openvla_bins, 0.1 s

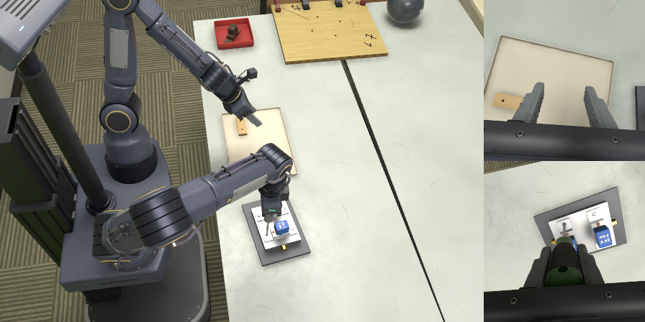R 70 133 1166, 0 58 81, -4 -81 58, 31. L 41 -141 1393, 54 42 73, 26 74 -62, 51. Base. Camera 1220, 0 -58 -82

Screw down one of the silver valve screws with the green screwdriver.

128 128 128 129 151 161 2 128 128 128 128 128 128 117 128 128 128
